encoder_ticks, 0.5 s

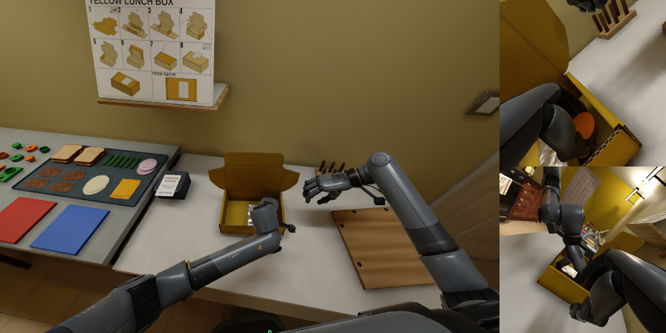R joints -1 44 7 103 100 -85 -71, 460 -299 943, 6 34 -94, 19 92 34, 34, tips 17 21 123, 26 72 124, 6 72 124, -15 72 121. L joints 28 6 -69 81 -6 -61 61, 480 -151 822, 4 -2 -100, -93 38 -4, 38, tips 16 -17 123, 26 -71 125, 6 -71 125, -14 -65 121. Torso joints 747. Base. Camera 129 -12 1503, 68 -10 -72, -15 -99 0
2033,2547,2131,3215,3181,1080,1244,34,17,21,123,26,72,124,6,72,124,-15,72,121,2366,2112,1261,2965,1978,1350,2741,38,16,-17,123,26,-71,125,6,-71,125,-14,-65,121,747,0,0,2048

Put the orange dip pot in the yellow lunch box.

2033,2547,2131,3215,3181,1080,1245,34,17,21,123,26,71,125,6,71,124,-15,72,121,2366,2112,1261,2966,1978,1349,2741,42,16,-15,124,26,-74,125,6,-73,125,-14,-68,121,747,0,0,2048
